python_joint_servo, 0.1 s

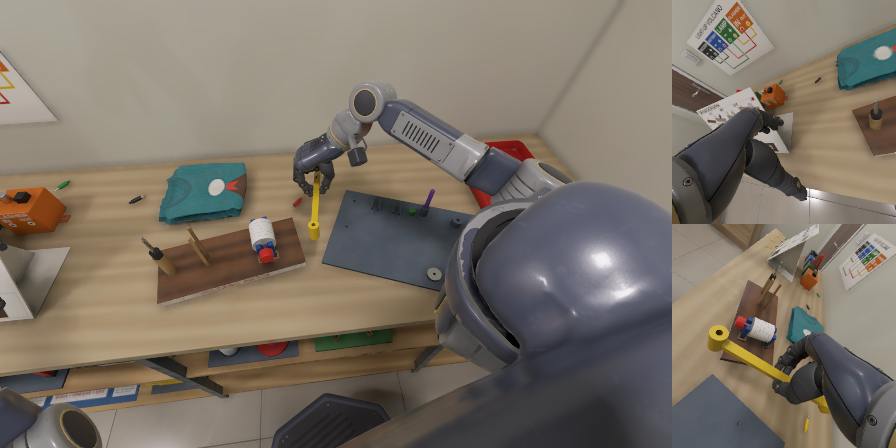R joints 67 68 -79 87 90 -70 -40, 506 -274 177, 0 -1 -100, 59 81 -1, 10, tips 15 31 124, 23 56 126, 6 57 125, -10 42 57, -22 42 52. L joints 11 47 -1 93 7 -104 -6, 572 264 259, 0 0 -100, -100 0 0, 96, tips 15 12 123, 21 -106 124, 4 -106 125, -13 -107 122, -28 -104 102. Torso joints 622. Base. Camera 94 -43 675, 49 -34 -80, -57 -82 0
right.servo_j([1.168, 1.195, -1.371, 1.525, 1.573, -1.228, -0.692])
right.gripper.move(0.010)
right.move_thumb(0.015, 0.031, 0.124)
right.move_index(0.023, 0.056, 0.126)
right.move_middle(0.006, 0.057, 0.125)
right.move_ring(-0.010, 0.042, 0.057)
right.move_little(-0.022, 0.042, 0.052)
left.servo_j([0.199, 0.821, -0.023, 1.629, 0.126, -1.808, -0.108])
left.gripper.move(0.096)
left.move_thumb(0.015, 0.012, 0.123)
left.move_index(0.021, -0.106, 0.124)
left.move_middle(0.004, -0.106, 0.125)
left.move_ring(-0.013, -0.107, 0.122)
left.move_little(-0.028, -0.104, 0.102)
torso.move(0.622)
base.move(0.000, 0.000, 0.000)

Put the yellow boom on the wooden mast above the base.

right.servo_j([1.132, 1.187, -1.377, 1.618, 1.413, -1.165, -0.381])
right.gripper.move(0.000)
right.move_thumb(0.016, 0.039, 0.122)
right.move_index(0.022, 0.051, 0.124)
right.move_middle(0.006, 0.054, 0.124)
right.move_ring(-0.011, 0.042, 0.057)
right.move_little(-0.021, 0.041, 0.052)
left.servo_j([0.200, 0.818, -0.023, 1.630, 0.127, -1.806, -0.109])
torso.move(0.623)
